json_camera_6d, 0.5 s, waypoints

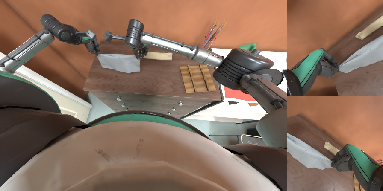R -32 -221 529, 0 37 93, 12 -92 37, 0, tips 15 39 125, 21 52 126, 4 50 125, -12 47 122, -28 49 110. L -264 -243 542, 0 39 92, -12 91 -39, 0, tips 15 -39 124, 22 -53 126, 4 -51 125, -12 -47 122, -27 -49 109. Base. Head 9 66. Camera 721, 0 -38 -92
{"right": {"position": [-0.032, -0.221, 0.529], "rotation": [-0.993, -0.110, 0.045, 0.119, -0.922, 0.369], "gripper": 0.000, "thumb": [0.015, 0.039, 0.125], "index": [0.021, 0.052, 0.126], "middle": [0.004, 0.050, 0.125], "ring": [-0.012, 0.047, 0.122], "little": [-0.028, 0.049, 0.110]}, "left": {"position": [-0.264, -0.243, 0.542], "rotation": [0.992, 0.111, -0.052, -0.123, 0.913, -0.388], "gripper": 0.000, "thumb": [0.015, -0.039, 0.124], "index": [0.022, -0.053, 0.126], "middle": [0.004, -0.051, 0.125], "ring": [-0.012, -0.047, 0.122], "little": [-0.027, -0.049, 0.109]}, "base": [0.000, 0.000, 0.000], "head": [0.150, 1.148]}

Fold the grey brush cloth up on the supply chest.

{"right": {"position": [0.033, -0.236, 0.534], "rotation": [-0.993, -0.109, 0.047, 0.119, -0.921, 0.372], "gripper": 0.000, "thumb": [0.016, 0.053, 0.120], "index": [0.020, 0.044, 0.124], "middle": [0.005, 0.048, 0.124], "ring": [-0.012, 0.047, 0.122], "little": [-0.028, 0.050, 0.109]}, "left": {"position": [-0.198, -0.258, 0.547], "rotation": [0.992, 0.112, -0.054, -0.124, 0.914, -0.387], "gripper": 0.000, "thumb": [0.016, -0.051, 0.120], "index": [0.020, -0.044, 0.123], "middle": [0.004, -0.049, 0.124], "ring": [-0.012, -0.047, 0.122], "little": [-0.027, -0.049, 0.109]}, "base": [0.000, 0.000, 0.000], "head": [0.147, 1.147]}
